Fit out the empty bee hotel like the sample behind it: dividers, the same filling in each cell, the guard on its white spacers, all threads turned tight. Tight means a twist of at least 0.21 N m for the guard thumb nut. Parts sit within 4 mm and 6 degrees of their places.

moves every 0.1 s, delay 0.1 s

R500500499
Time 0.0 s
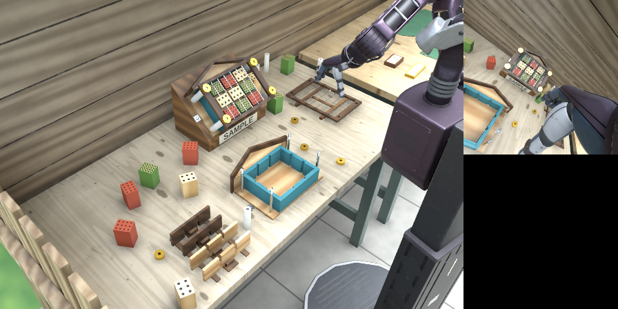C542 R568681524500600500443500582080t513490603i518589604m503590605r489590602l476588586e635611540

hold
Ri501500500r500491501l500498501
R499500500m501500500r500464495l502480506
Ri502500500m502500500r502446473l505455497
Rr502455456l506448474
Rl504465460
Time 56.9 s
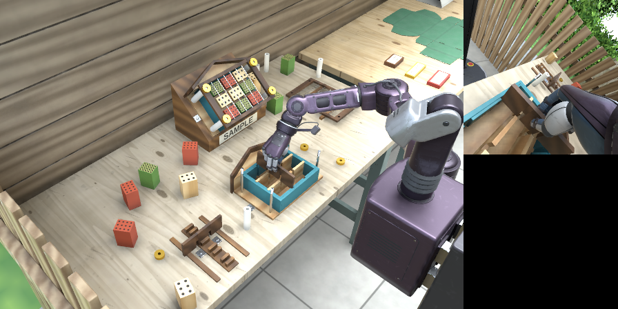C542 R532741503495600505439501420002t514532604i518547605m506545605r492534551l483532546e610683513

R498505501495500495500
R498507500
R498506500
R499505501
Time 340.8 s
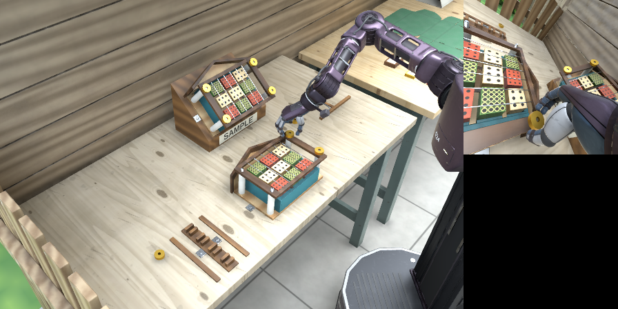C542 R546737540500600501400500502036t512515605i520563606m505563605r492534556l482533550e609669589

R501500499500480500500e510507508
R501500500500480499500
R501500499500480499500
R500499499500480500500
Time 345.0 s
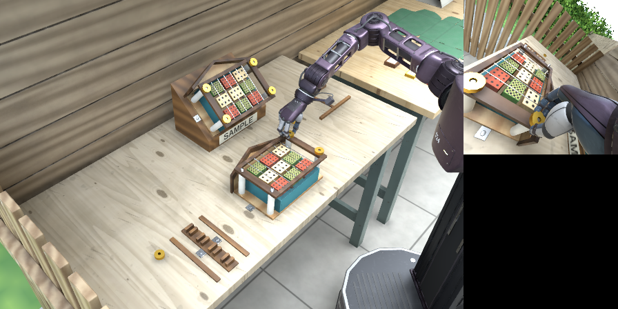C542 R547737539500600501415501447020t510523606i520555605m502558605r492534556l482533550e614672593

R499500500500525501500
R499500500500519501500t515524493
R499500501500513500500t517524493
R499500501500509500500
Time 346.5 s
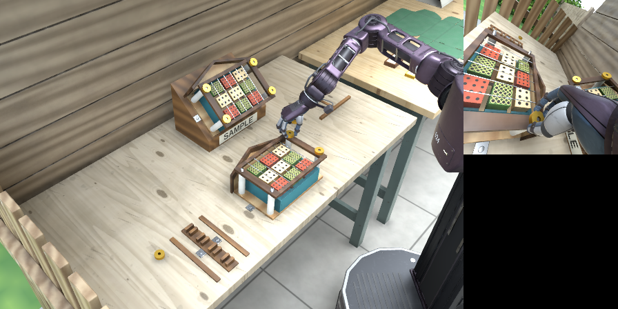C542 R547737539500600500402500479020t515523607i521555605m501556604r492534556l482533550e613673592

R501485499500500500500t501496500i499505500m499504500
R502477503500498500500t500485498i500513500m500514501
R505480518500495500500t499483497i499517500m502516501
R509491537500491500500t498488498i499510500m503511501
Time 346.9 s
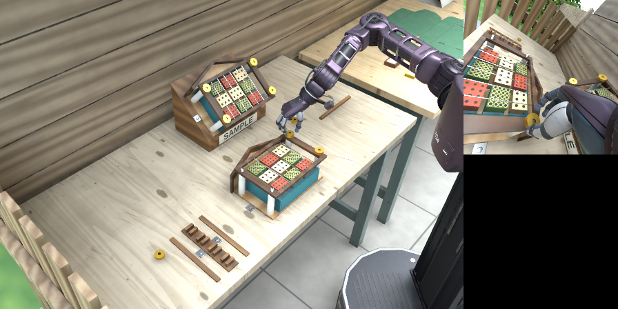C542 R547732540500600500402500479031t515517607i521561605m501562605r492534556l482533550e614672593

R512505550500490500500t498496499i499503500m503502500
R512516553500490500500t498501500m502498500
R512523553500491500500t499502500
R512524553501491500500m501499500
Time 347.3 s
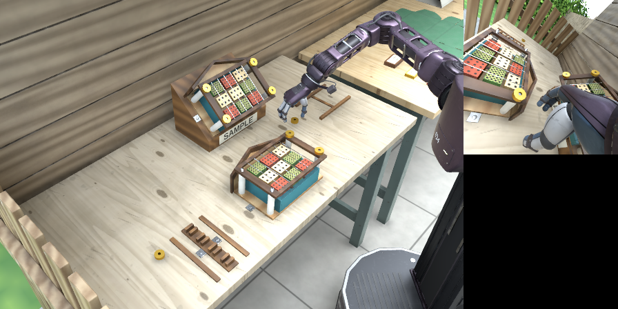C542 R550732555500600500405500468053t513506605i520571605m504572605r492534556l482533550e628675600

R512524554501491500500t500501500
R512524552501491500500
R511528549500492500500
R510533543500492500500
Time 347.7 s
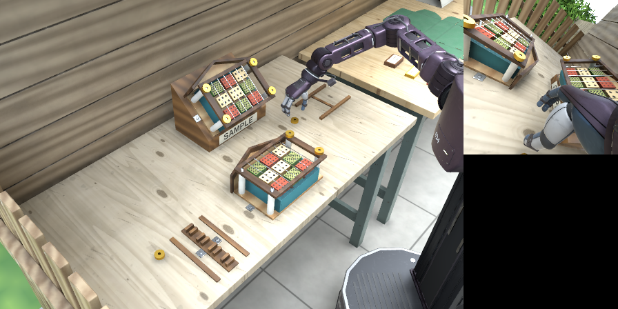C542 R555742579500600500410500456051t513507605i520571605m505571605r492534556l482533550e637679603

R506531528
R503526512e491502499
R501515502501499500500
R500505499
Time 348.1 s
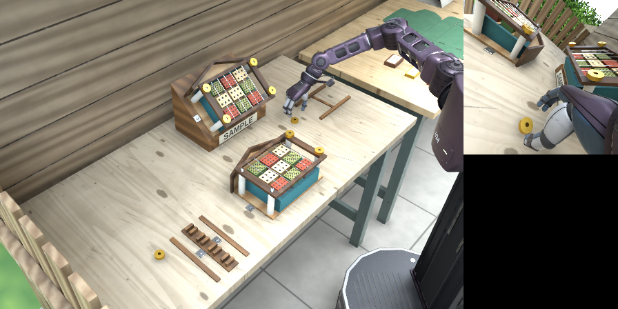C542 R558755591500600499414500450050t513507605i520571605m505571605r492534556l482533550e636682603

hold
hold
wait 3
R500498498
hold
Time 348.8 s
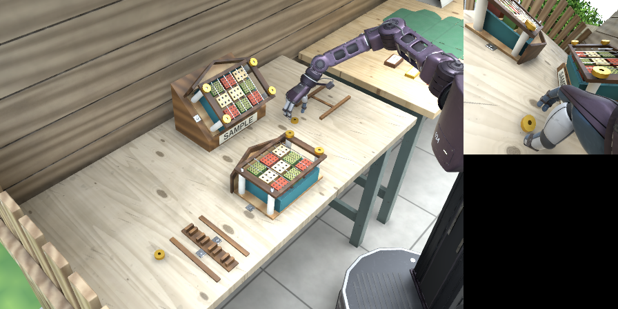C542 R558756591500600500414500449050t513507605i520571605m505571605r492534556l482533550e635682603

R500499498
hold
hold
R500507499t500505500i500495500m500495500
R500515499
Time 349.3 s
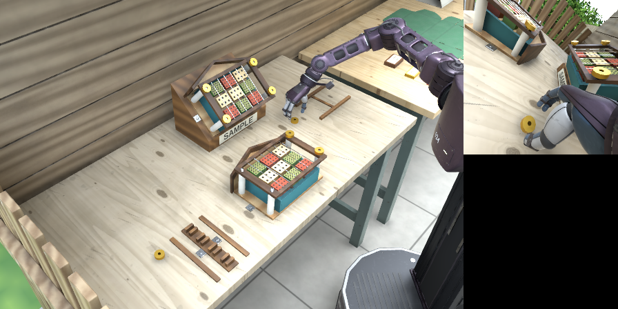C542 R558756591500600500414500449050t513508605i520571606m505570605r492534556l482533550e635681603

R500519499m500495500
R500518499t500504500i500495500m500495500
R500511499t500504500i500495500m500495500
Rt500504500i500494500m500495500
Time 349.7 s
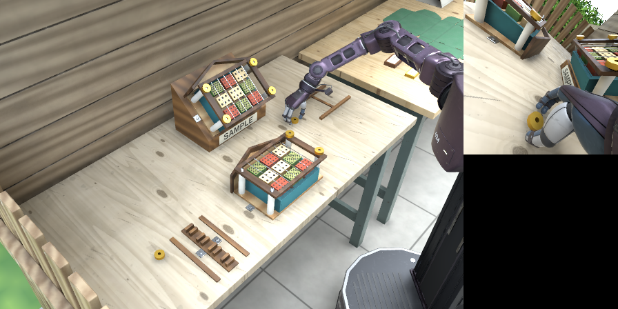C542 R558763591500600500414500449038t513513605i520564606m505564605r492534556l482533550e632683602

Rt500504500i500494500m500495500
Rt500504500i500494500m500495500
Rt500505500i500494500m500495500
Rt500505500i500494500m500495500
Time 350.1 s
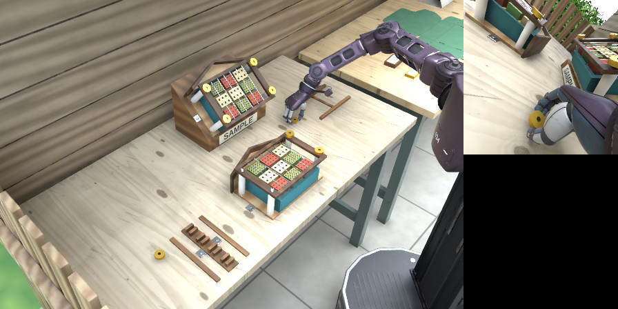C542 R558764591500600500414500449027t513518605i520557606m505558605r492534556l482533550e632684601

Rt500502500m500495500
R501497499t500504499i499497499m500498499
R501487499500499500500t500509498i499496498m500497498r500500498l500500499
R501473498t501514497i499495498m500496498l500500498
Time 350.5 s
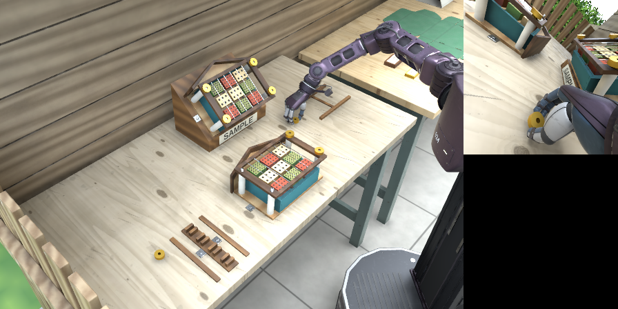C542 R558763591500600500414500449024t513518605i520555606m505555606r492534556l482533550e632684601

R500457498500498500500t501514497m500495498r500500497
R500448498501497500500i499493498m500494498l501500498
R499442494500497500500r500500498l501500498
R498444487500497500500r500500498
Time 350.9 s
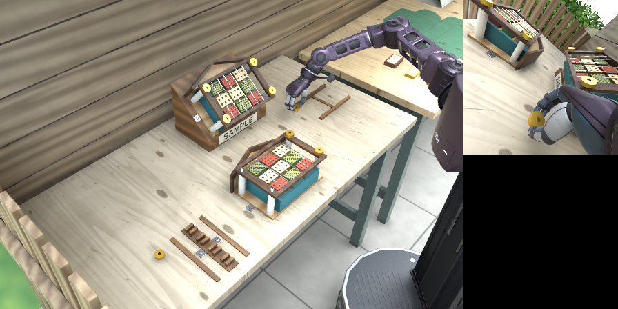C542 R557746591500600500416500446023t513520605i520555605m505555605r492534553l482533548e637681603

R494452474500496500500r500500498l500500498
R490464461500496500500
R487478450500496500500r500500498l500500498
R486490445500497500500
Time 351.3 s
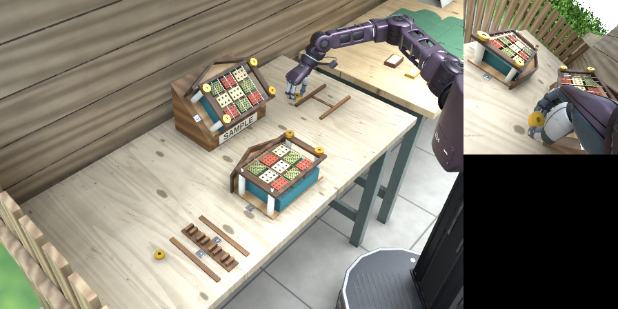C542 R555729580499600500418500442023t513520605i520555605m505555605r492534551l482533546e639678603

R485497442500497500500
R485499442500497500500r500501498l500501499
R486500442500497500500e467488486
R486500443499497500500
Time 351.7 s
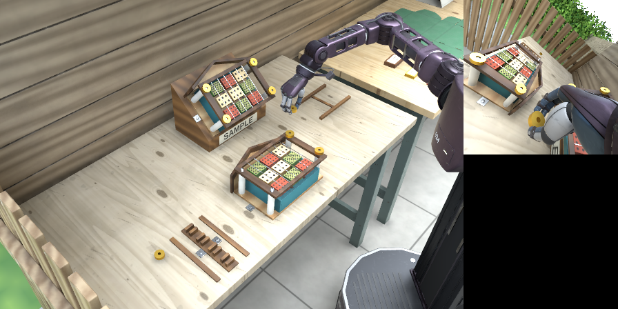C542 R549728557500600501421500439023t513520605i520555605m505555605r492534549l482534544e628675600

R486499442499497500500
R486500442500497500500t502513497r500501499l500501499
R486500442500497500500
R486499442500497501500
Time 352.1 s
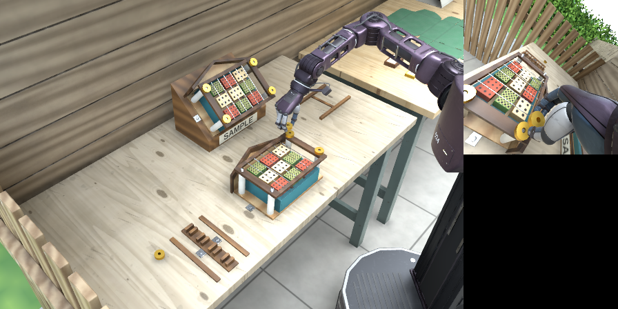C542 R543728535500600501423501436023t513520605i520555605m505555605r492535548l482535543e613671592

R486499443500497501500e464492467
R487499444500497501500e466494465
R487499444500497500500e468495462
R487499443499497500500e469497458
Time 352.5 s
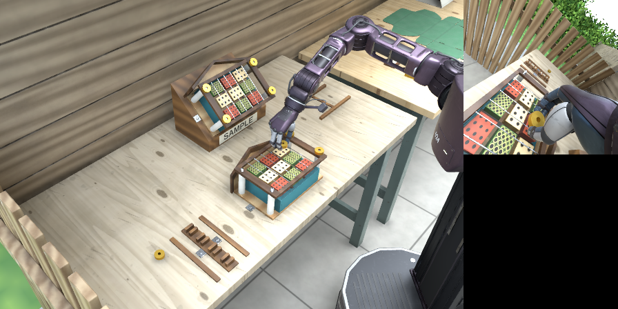C542 R537728513500600501426500433023t513520605i520555605m505555605r492535547l482535543e598668579

R486499442499497501500
R486499442500497501500
R487501444500497501500
R488504448500498500500
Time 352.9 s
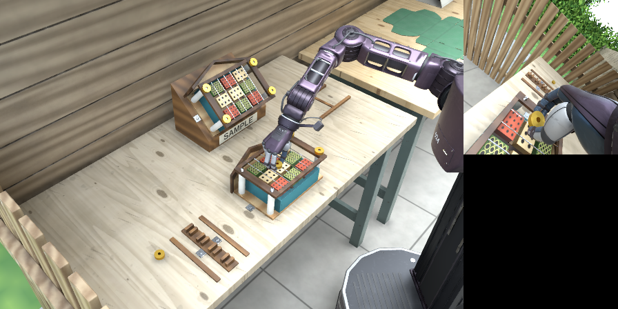C542 R531728490500600500429500430023t513520605i520555605m505555605r492535547l482535543e587668561

R492510464
R496514482500499501500e494508483
R499511495e498504494
hold
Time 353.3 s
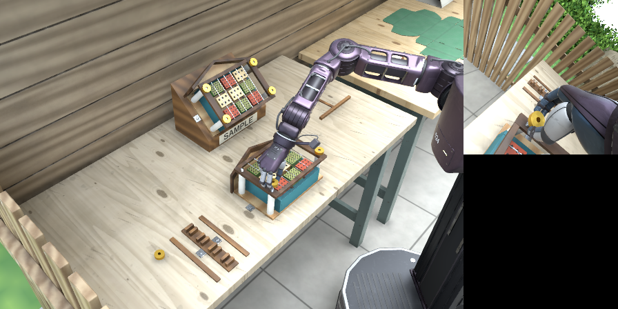C542 R528732478500600500430500428023t513520605i520555605m505555605r492535547l482535543e581671548

hold
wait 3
R501500501
hold
hold
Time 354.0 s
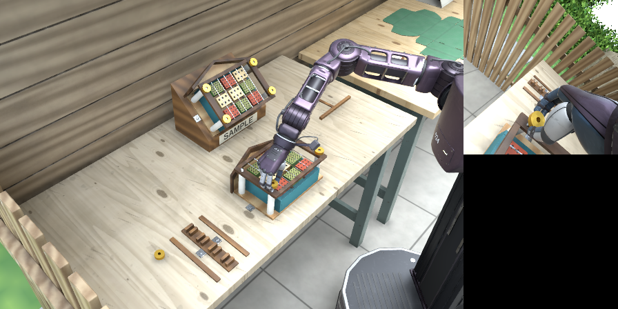C542 R528733478500600500430500428023t513520605i520555605m505555605r492535547l482535543e581672548

hold
hold
R501500498501500499500
R501502497
R501503497501500499500
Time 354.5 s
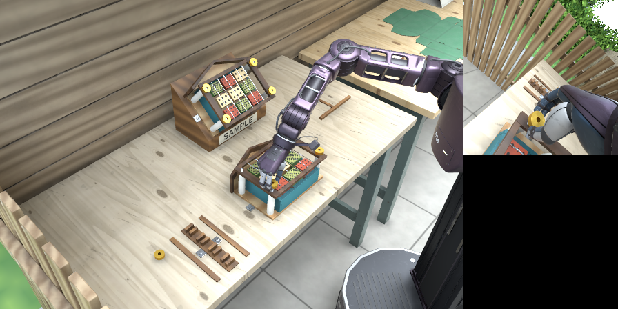C542 R528733478500600501430501428023t513520605i520555605m505555605r492535547l482535543e581672548

hold
R501502499
R501502500
R501502499
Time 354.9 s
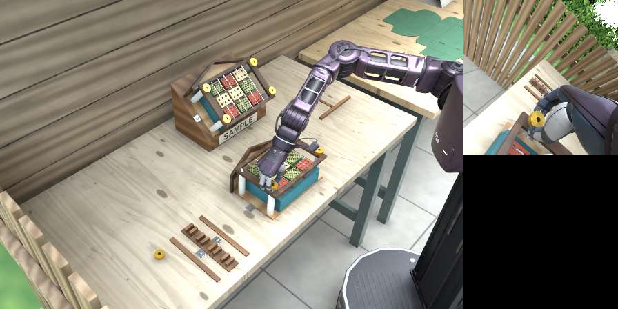C542 R528735477501600501430502428023t513520605i520555605m505555605r492535547l482535543e581672547

R501502499
R501503499
R501504499
R501504499
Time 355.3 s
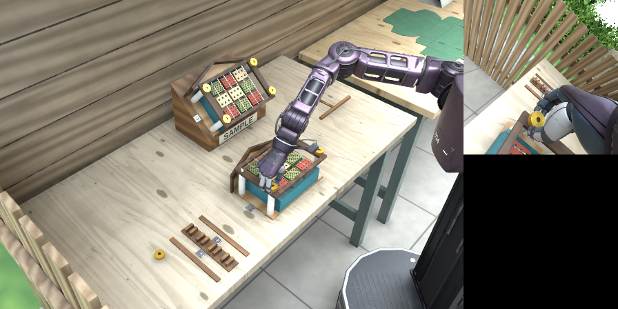C542 R528736478501600501430502428023t513520605i520555605m505555605r492535547l482535543e580673546

hold
R502500499
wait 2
R499501490t501507498i499496499m500497499
R497501482t500501500i500499500m500499500
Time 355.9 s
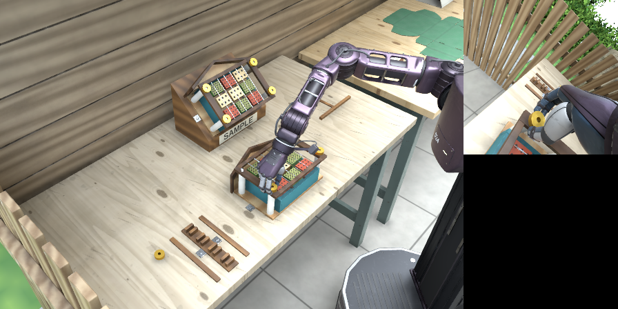C542 R528737478501600501430502428023t513520605i520555605m505555605r492535547l482535543e580674546

R496501478t500499500i500503500m500503500
R494501481t501501500i501507501m500507501
R491501486t500503499i500510500m500509500r500500501l500500501
R489500493499500501500t499505499m500507500r500500503l500498502
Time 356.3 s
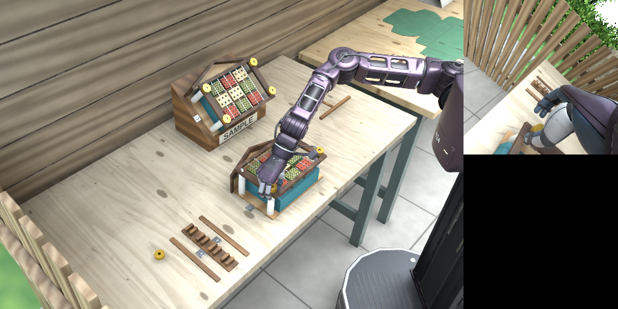C542 R527737472501600501430502428033t513509605i520555605m505555605r492535547l482535543e579675540

R487500499t497506499r500499503l501498505
R487500504t495507499i500502500r500499506l500499503
R488500509t492507499r500499504l500500502
R491501513t490503499r500499504l500500501
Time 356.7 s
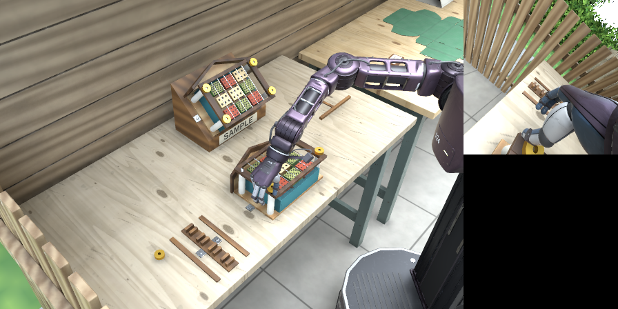C542 R523737469501600500430501428039t520512604i520563605m505563605r492535550l482533546e578677537

R496501516t488498500r500500502l500500501
R502501516t488493501l500500501
R508501512t491489502l500500501
R512501507t496487502r500500501l501499502e502494511
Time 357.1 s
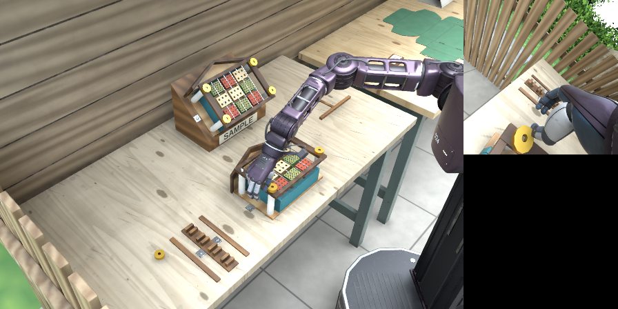C542 R520737474501600501430501429026t510524602i520563605m505563605r492534555l482534548e579678540

R514500501t501487501e502492508
R514500496t503490501e501494504
R512500491t506492501l500500501e500496499
R508499488t508496501e500497496
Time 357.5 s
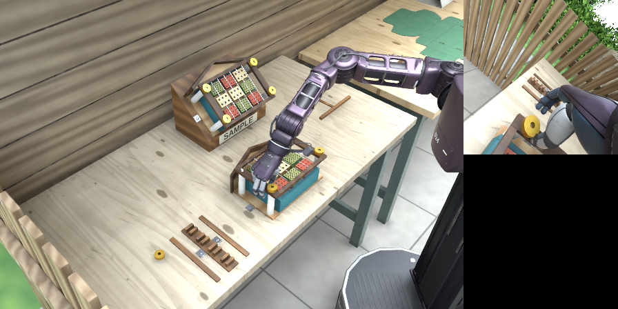C542 R524737476501600501430501428038t503513604i520563605m505563605r492534556l482533549e580675544

R503499486t510500501e498499490
R499499485t511504501
R495499487499500500500t510509501
R491500491t506513500
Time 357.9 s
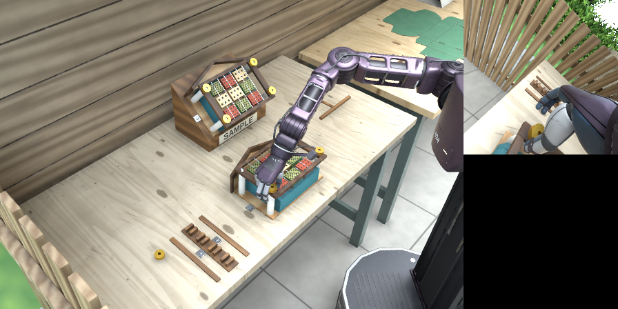C542 R526738472501600501430501428049t511502604i520563605m505563605r492534556l482533550e579675541

R488500498t502514500
R487500503500500501500t498513499
R489500507t497511499
R491500511t492507499
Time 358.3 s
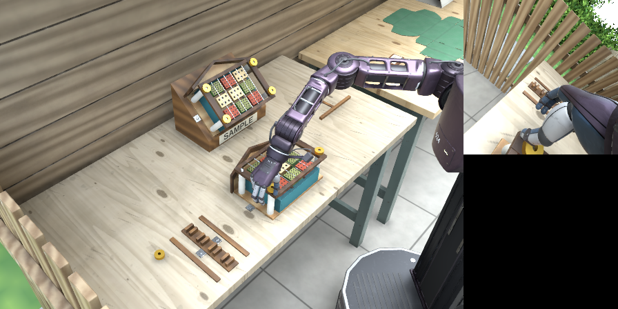C542 R523737470501600500430500428038t522513604i520563605m505563605r492534556l482533550e579677538

R496500515t490502500
R501501515t488496501
R507501513t489490502
R511502509t491485502
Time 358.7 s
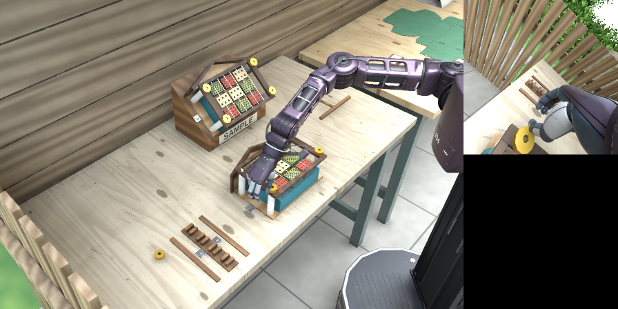C542 R521737473500600500430500428023t519528602i520563605m505563605r492534556l482533550e579677540

R514502503t495480503
R515501497t500478503
R514501491t503481502e500493498
R510500487t508488501e498495492
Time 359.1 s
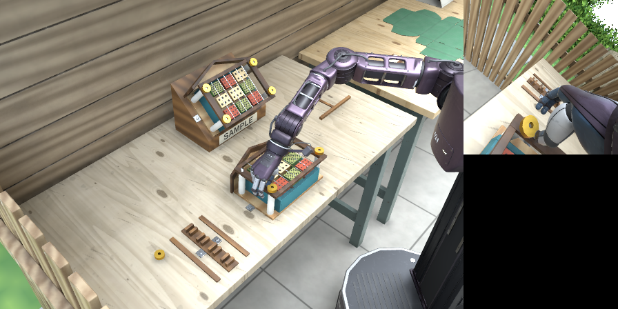C542 R524738476500600500430500428036t502515603i520563605m505563605r492534556l482533550e580676544

R504499485t510495500
R499499486t510501500
R494500490t507506500
R491499493t505509500
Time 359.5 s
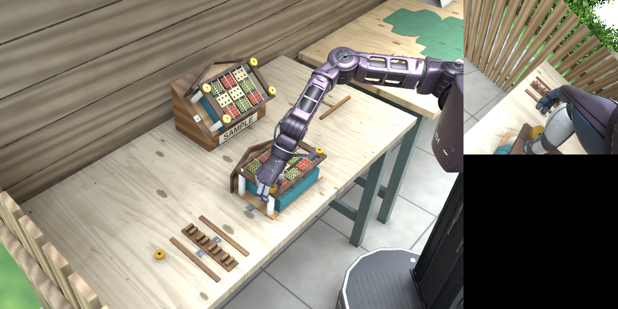C542 R526738471500600500431500428050t511501604i520563605m505563605r492534556l482533550e579675541

R488499497t502511500
R487500502t498512500
R488500507t496513500
R491500512t494511500
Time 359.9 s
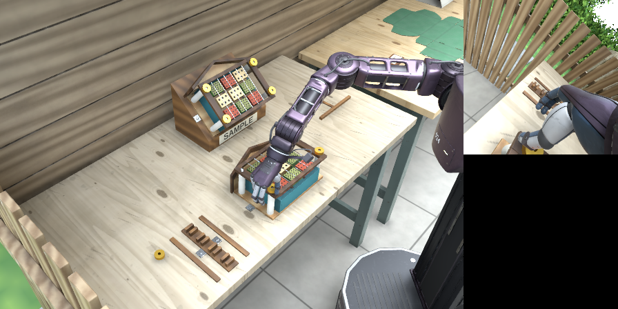C542 R523738470501600500430500428044t523507604i520563605m505563605r492534556l482533550e579677537

R495501516t492506500
R500501516t489500501
R506502514t488493502
R511502511t486487502
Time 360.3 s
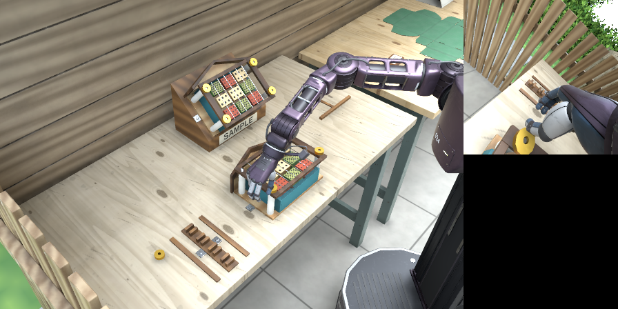C542 R521737473500600500430500428023t522528602i520563605m505563605r492534556l482533550e579678540

R514502506t486481503
R515503501t489474503
R514503495t495469504e501494500
R512503491t502467503
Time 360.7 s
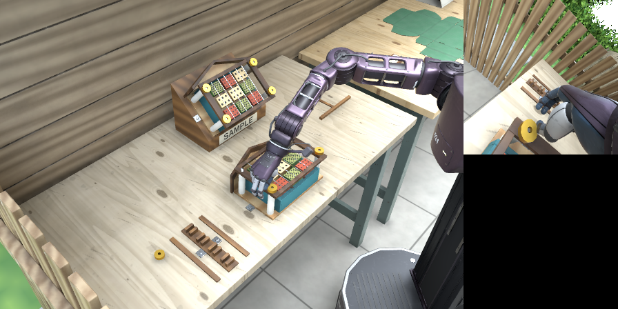C542 R524737475500600500430499428018t503532600i520563605m505563605r492534556l482533550e580676544

R508503487t509472502
R502501485t514486501
R495500487t513497501
R491500492t511504501
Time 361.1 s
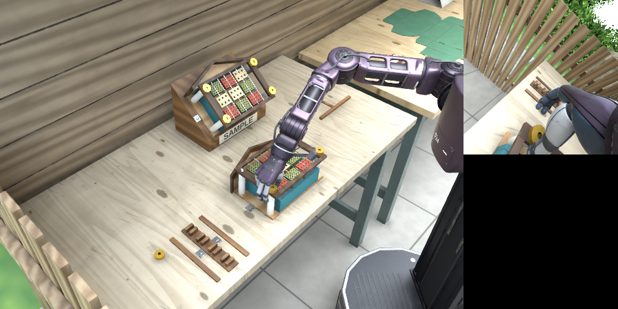C542 R526738471500600500431500428053t505497603i520563605m505563605r492534556l482533550e579675541

R489500497t508509501
R487500502t503513501
R488500507t498515501
R489500513t496516501
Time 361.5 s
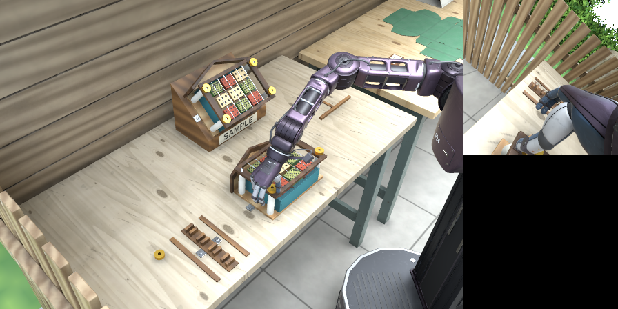C542 R523738470501600500430500428052t522499604i520563605m505563605r492534556l482533550e579677537

R493500518t492516500
R497501521t487515500
R502501521t482511500
R506501519t479506501
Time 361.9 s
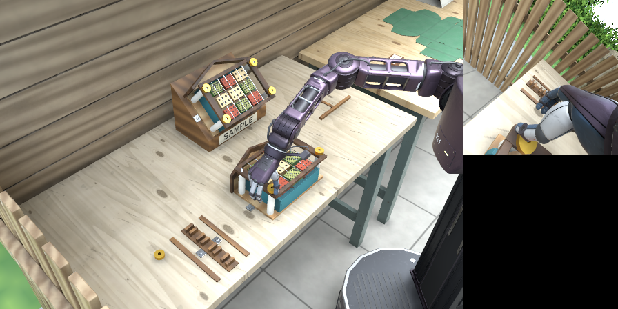C542 R522738473501600499430500428036t534514603i520563605m505563605r492534556l482533550e579678540

R508501513t476501501
R510502506t473495502
R509502498t473489502e500494499
R506502492t474486501
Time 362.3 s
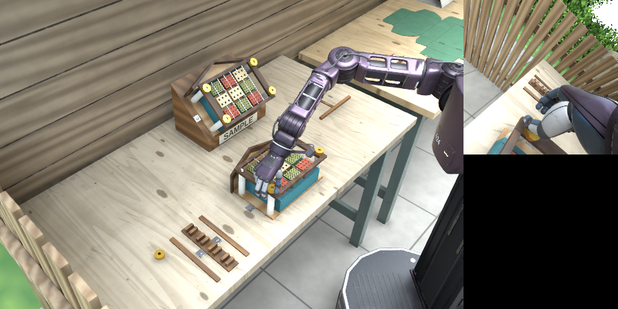C542 R526737475500600499430500429023t529527601i520563605m505563605r492534556l482533550e580676545

R500501488t474489499
R496502486t477492497
R490501488
R486501492t485501497
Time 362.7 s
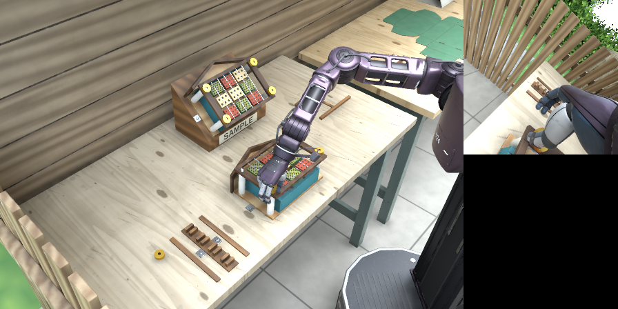C542 R528738471500600500430500428038t510513604i520563605m505563605r492534556l482533550e579675540

R482501500t489506498
R481501508t489509498
R482501516t488513498
R485502522t485515498
